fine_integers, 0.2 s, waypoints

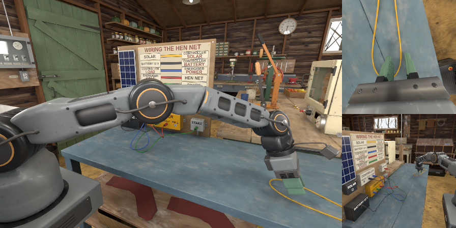R 406 -606 51, -8 -45 -89, -98 18 0, 27. Base. Camera -89 -457 375, 87 41 -28, 43 -90 -1
40587,-60649,5096,17541,-21108,4256,2747,0,0,0

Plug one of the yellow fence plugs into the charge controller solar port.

40853,-60744,2096,17540,-21101,4275,2747,36,0,-3
